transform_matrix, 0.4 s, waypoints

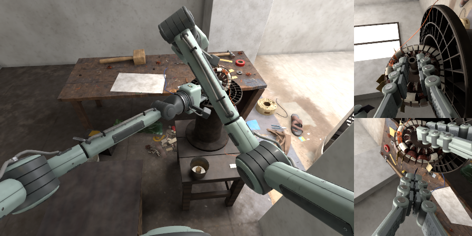R 716 -141 770, 61 -39 -69, -21 76 -62, 0. L 697 -200 677, 58 -80 -15, -20 3 -98, 15. Camera 149 -8 1091, 70 -7 -71, -9 -100 0
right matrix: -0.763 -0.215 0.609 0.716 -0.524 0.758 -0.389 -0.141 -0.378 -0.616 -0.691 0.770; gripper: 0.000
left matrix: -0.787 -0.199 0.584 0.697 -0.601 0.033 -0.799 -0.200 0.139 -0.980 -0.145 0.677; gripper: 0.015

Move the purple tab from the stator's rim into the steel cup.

right matrix: -0.606 -0.279 0.745 0.676 -0.581 0.795 -0.175 -0.180 -0.543 -0.539 -0.644 0.776
left matrix: -0.785 -0.195 0.587 0.697 -0.603 0.029 -0.797 -0.200 0.139 -0.980 -0.140 0.678; gripper: 0.000
